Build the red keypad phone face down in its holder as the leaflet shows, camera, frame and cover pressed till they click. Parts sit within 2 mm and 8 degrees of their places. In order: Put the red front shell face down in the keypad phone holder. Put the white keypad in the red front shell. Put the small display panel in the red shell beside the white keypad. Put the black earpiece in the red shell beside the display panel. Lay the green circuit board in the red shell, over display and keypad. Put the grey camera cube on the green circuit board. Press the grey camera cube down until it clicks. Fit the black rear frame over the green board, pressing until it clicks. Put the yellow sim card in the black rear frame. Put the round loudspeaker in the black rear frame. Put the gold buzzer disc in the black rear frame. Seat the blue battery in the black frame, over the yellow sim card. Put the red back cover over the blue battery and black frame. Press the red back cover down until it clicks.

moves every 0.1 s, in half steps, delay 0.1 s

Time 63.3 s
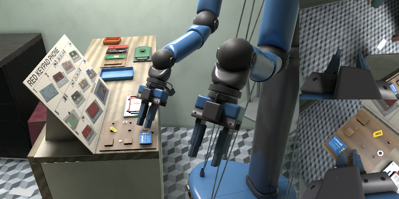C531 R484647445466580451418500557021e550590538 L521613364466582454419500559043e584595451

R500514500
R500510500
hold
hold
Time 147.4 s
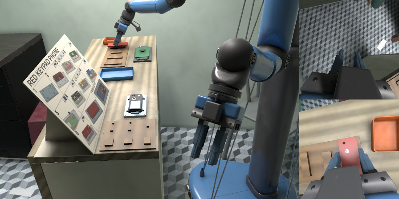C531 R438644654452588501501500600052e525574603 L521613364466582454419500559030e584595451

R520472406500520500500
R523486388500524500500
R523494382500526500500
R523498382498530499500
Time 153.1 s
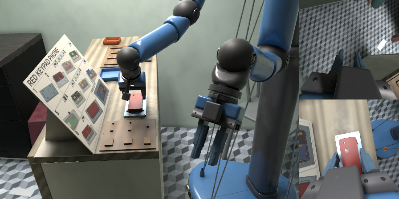C531 R475644491500588547600500500059e528574521 L521613364466582454419500559030e584595451

R502498501
hold
hold
R500498500500500500476
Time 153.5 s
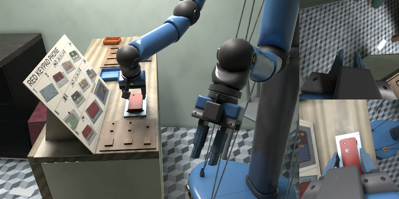C531 R475643491500588547600500500059e528574521 L521613364466582454419500559030e584595451

hold
hold
hold
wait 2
R500502500
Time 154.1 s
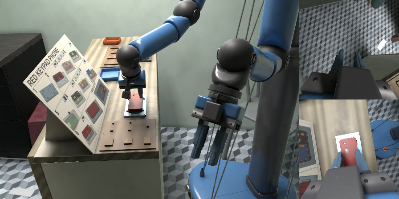C531 R475643491500588547600500500035e528574521 L521613364466582454419500559030e584595451

R499508502
R499512502502500499500
R500514500
R501512498
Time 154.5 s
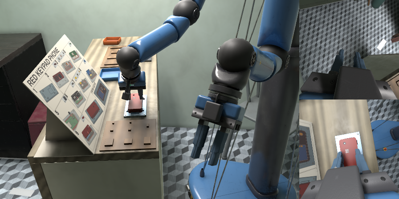C531 R475644491500588548600500500035e528573520 L521613364466582454419500559030e584595451

R500512500
R502516501
R502522501
R502526501
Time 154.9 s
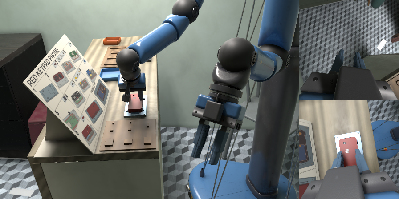C531 R475645491500587548600500500035e527572519 L521613364466582454419500559030e584595451

R500528500
R500532500
hold
hold
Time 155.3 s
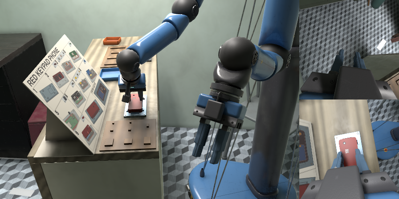C531 R475646491500587549600500500035e526570518 L522613364466582453419500559030e585595451

R499524502
R501514502
R502506501
R500498500
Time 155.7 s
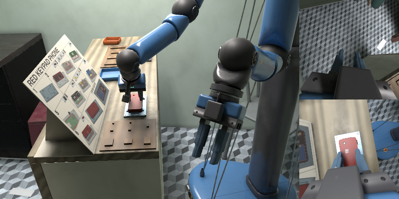C531 R475645491500587549600500500035e526571519 L521613364466582454419500559030e585595451

R500490500
R502482501
hold
hold
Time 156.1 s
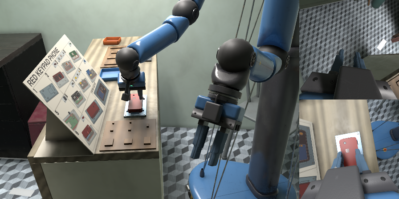C531 R475644491500588548600500500035e528573520 L521613363466582454419500559030e584595451

hold
hold
R500482500500498500540
R500466500502494501540
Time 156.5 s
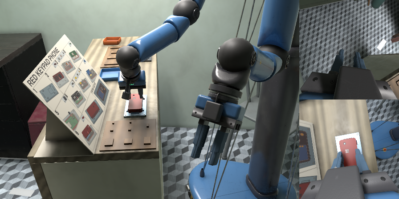C531 R475643491500588548600500500035e528573520 L521613364466582454419500559030e584595451

R500462500504480501540
R500464500504464501540
R498466499506454502540
R498470501506452502532
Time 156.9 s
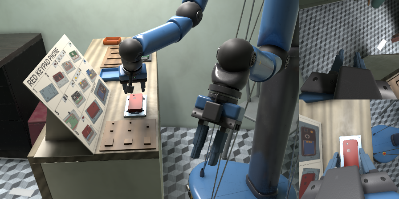C531 R475635491492587549599500515062e532577522 L521613364466582454419500559030e584595451

R498472499506452502500
R500474500506452502500
R502474499505454504500
R504474499505456504500
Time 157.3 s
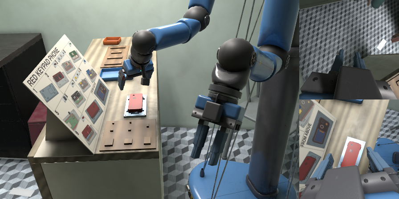C531 R475629491473585546587500550094e539582527 L521613364466582454419500559030e584595451

R508478500505462504500
R510484501503468503500
R512492501501478502500
R512498501502486501500
